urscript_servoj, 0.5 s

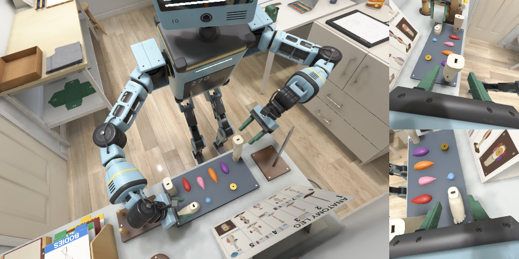R joints 98 53 -78 65 -61 78 -88, 578 -344 71, -2 61 -79, 100 3 0, 58. L joints 104 41 -81 116 -83 48 -21, 447 5 184, 1 -76 -65, -100 -1 0, 64. Torso joints 394. Base. Camera 815 -303 907, -56 14 -82, 39 91 -11
servoj([1.7073, 0.9255, -1.3527, 1.1301, -1.0665, 1.3562, -1.5365]) # right
rq_move(121) # right
servoj([1.8234, 0.7149, -1.4054, 2.0228, -1.4499, 0.8361, -0.3667]) # left
rq_move(107) # left
set_torso([0.394])
set_base([0.000, 0.000, 0.0000])

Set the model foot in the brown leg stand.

servoj([1.6305, 0.8639, -1.3526, 1.0300, -1.0713, 1.3215, -1.6339]) # right
servoj([1.7979, 0.6175, -1.4413, 1.9730, -1.5350, 0.8040, -0.3126]) # left
